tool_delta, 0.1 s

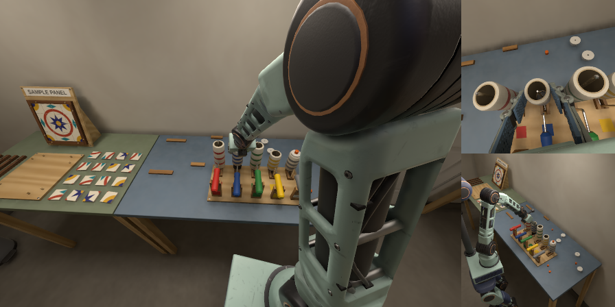R 36 508 517, -4 83 56, 100 0 7, 53. Base. Camera 675, 0 72 70, 100 0 0

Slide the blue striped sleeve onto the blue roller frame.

R498500505500500500495 B500500500
